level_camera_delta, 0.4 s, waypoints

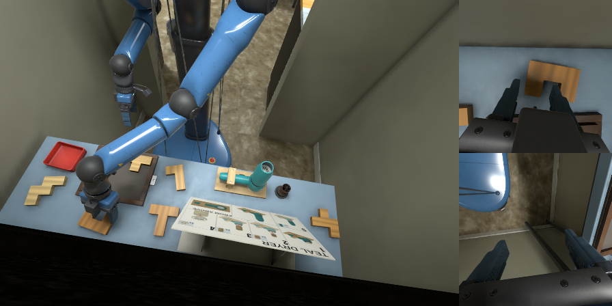R -338 810 561, -5 94 -33, 6 -33 -94, 94. L -327 779 134, -12 92 -37, -95 0 30, 52. Base. Camera 834, 10 89 45, 99 -12 0

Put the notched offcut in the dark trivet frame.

R500500500 L500532500500499499500
